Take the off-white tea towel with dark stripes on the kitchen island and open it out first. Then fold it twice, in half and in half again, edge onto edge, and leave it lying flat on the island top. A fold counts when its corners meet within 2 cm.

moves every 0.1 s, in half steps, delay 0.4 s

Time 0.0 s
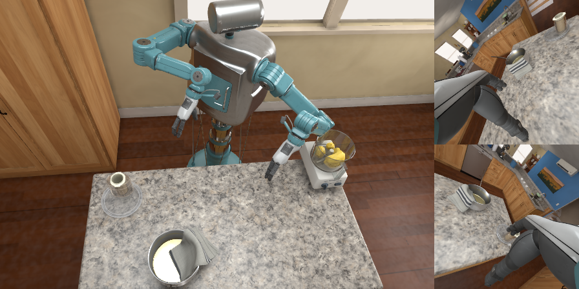C555 R484741441500600500439500421096t515488623i521606624m504606625e437696500 L575747399500600500561500579096t515512623i521394624m504394625e631743456

hold
R502514508505516482500t500506501i500494501m500494500e490504506 L487508487504496504500t500494501i500506501m500506500
R503538520514542455500t500511501i500489501m500488500e475524511 L465522468508492510500t500489501i500511501m500512500
R503550528521560435500t500511501i500488501m500488500e463548516 L450532456509490514500t500489501i500512501m500512500
R503546530523568433500t500512500i500488500m500488500e459564520 L444534451511488517500t500488500i500512500m500512500
R505538530527574435500t500512500i500489500m500488500 L444532451511486517500t500488500i500511500m500512500
R509530530533576439500t500512500i500489500m500488500 L446532454511486517500t500488500i500511500m500512500
R507524528537578442500t500512500i500489500m500488500 L446534454509488516500t500488500i500511500m500512500
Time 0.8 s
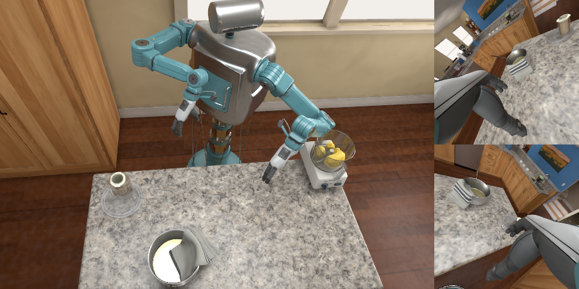C555 R486746444522598504427519434086t515496624i521597626m504598625e435698501 L571750395495600504558500582086t515504624i521403626m504402625e631742454

R505518524540580446500t500505500i500498500m500499500 L444534451509488516500t500489500i500511500m500512500
R503514522544582448500t501517498i500490499m500495499 L444534451511488517500t500490500i500512500m500512500
R501508520548582450500t500501500i500497500m500496500 L448534454511486517500t500491500i500513500m500512500
R499504518554580452500t500504500i500495500m500496500 L450536456509486516500t500490500i500506500m500505500
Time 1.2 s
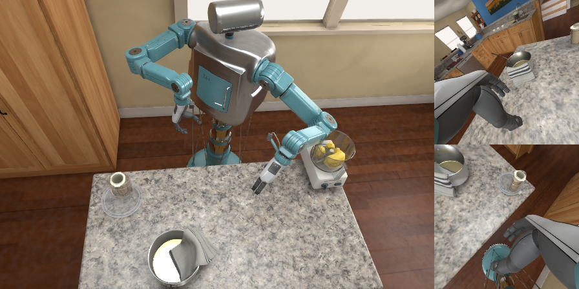C555 R489752450565576498425564486058t515510624i521583626m504583625e428711505 L558757385483598512550498587057t515490624i521417626m504417625e629736447

R495500516558578455500t499496500i500501500 L446536460507486516500t500491500i500506500m500505500
R491496514564578455500t500498500i500501500 L447534470506482508500t500497499i500505499m500503499
R487494511568576455500 L457528478502478500500t501486496i500513497m500508498
R486490509572572457500e488542538 L463524484498474494500t500497499i500503499m500501499
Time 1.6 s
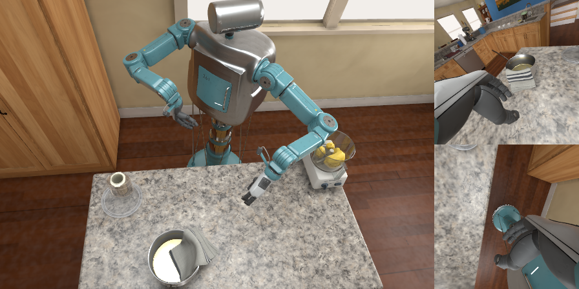C555 R490754454581552473464581547041t515520624i521575625m504577625e422723511 L547764376472594518542495591030t515478625i521432626m504432626e625729439

R482488507576570457500 L465522486496474492500t501488497i500507498m500503499
R476488503580566456500 L465522486496474492500t499505502i500494501m500498501
R472486501582564452500 L465524486496472492500
R466484498582560450500 L464526488496472492500
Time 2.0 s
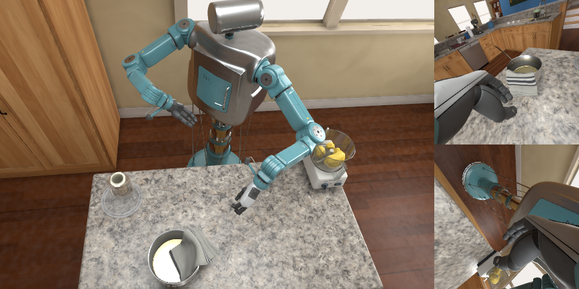C555 R488753455575544450526549583043t515518624i521576625m504577625e418732519 L537771369465592517529494595011t516466623i521442624m504438624e614739434

R462482498584556450500 L464526490498474492500
R456482494586550446500 L464526490498474490500
R450482492587548442500 L464526488496474490500
R440482489587544438500 L462526488496474492500
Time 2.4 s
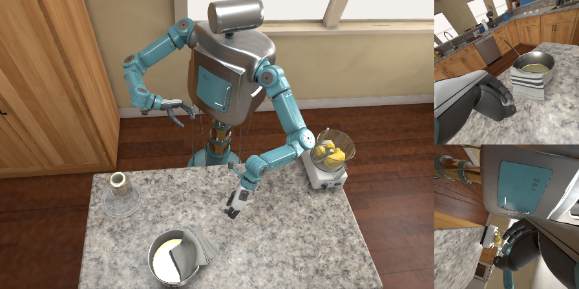C555 R482750456565552444571484568043t515518624i521576625m504577625e415739528 L529776366469595508509495599016t515468624i521438625m504437625e605745431

R434484491585540436500 L462526490498474492500
R426488489583538432500 L464526490498474492500
R419490486581536428500 L464526488498474492500
R410494488577534423500 L464526488496474490500
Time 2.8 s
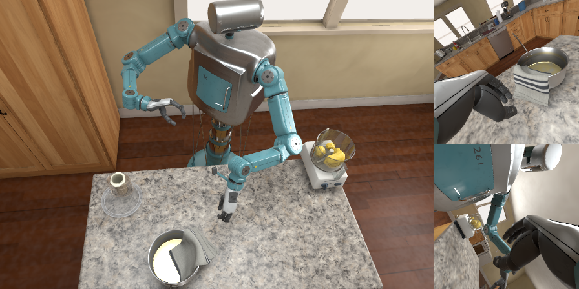C555 R472746455568558456568427510043t515518624i521576625m504577625e412743538 L522782364474597501490496599018t515470624i521437625m504436625e593750429

R402498490574532419500 L462526488496474490500
R392504493570532415500 L462526490498474492500
R384512497564532411500 L464526490498474492500
R378520505560532409500 L464526488496474492500
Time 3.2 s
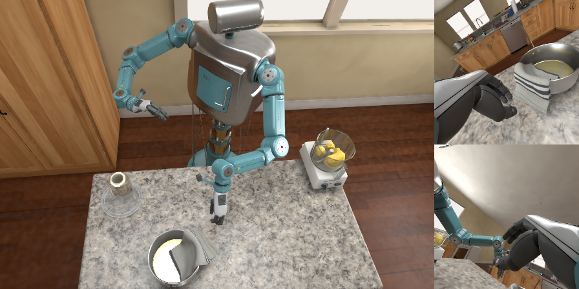C555 R456743453584542466519418447043t515518624i521576625m504577625e410744549 L514787361480598496471498596018t515470624i521437625m504436625e579753428

R373526510554530406500 L464526488496474492500
R403522510537524430500 L472518493498480494500
R456512504517512467500 L486508497
hold
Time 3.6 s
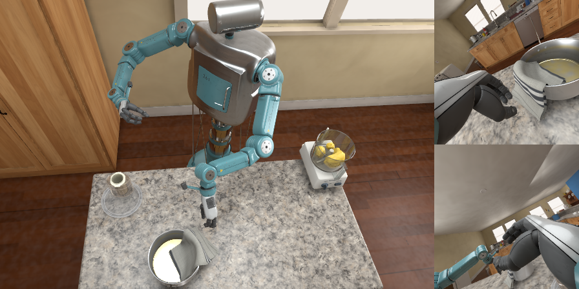C555 R433743451590503457461461416043t515518624i521576625m504577625e409744560 L507793359488599491453502588018t515470624i521437625m504436625e563753428

hold
hold
R498500502
R500502500 L500502500
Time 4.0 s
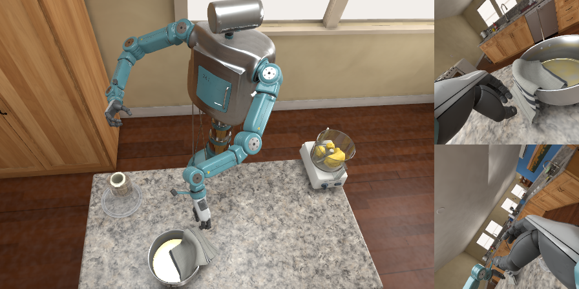C555 R416746452580479443442500419043t515518624i521576625m504577625e408743567 L503796357493599489443505582018t515470624i521437625m504436625e550750429

R500512500500500500500e496506498 L502514500e492522508
R500530498e494520498 L500530500500500498500e485550517
R498544500e494536500 L498546500e481568519
R500550500e494544500 L498550500e481572519
